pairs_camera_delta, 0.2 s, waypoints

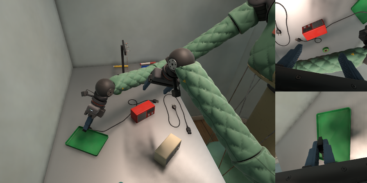R -240 166 816, -45 87 19, 12 -15 98, 11. L 78 -10 752, -33 44 84, -94 -18 -28, 88. Camera 743, 0 -78 -63

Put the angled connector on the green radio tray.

R: position x=-8 y=+7 z=-7 rotation rx=+1.1 ry=-0.5 rz=+0.1 grip=-11 | L: position x=+0 y=+0 z=+0 rotation rx=-0.1 ry=+0.3 rz=+0.3
